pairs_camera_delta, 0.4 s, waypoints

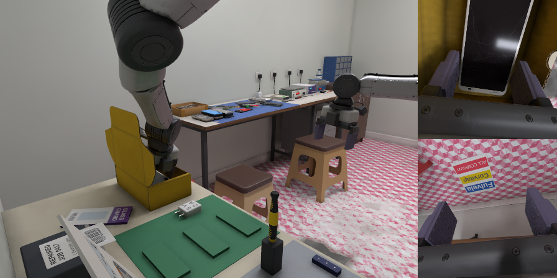R 396 4 897, -8 95 31, 59 30 -75, 94. L -155 108 830, -21 80 56, 77 -21 60, 69. Base. Camera 403, -2 -95 -30

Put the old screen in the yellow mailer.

R: position x=+0 y=+0 z=+0 | L: position x=+1 y=+27 z=+8 rotation rx=+0.0 ry=-0.5 rz=-0.1 grip=+13 | base forward=+0 left=+0 turn_left=+0.0
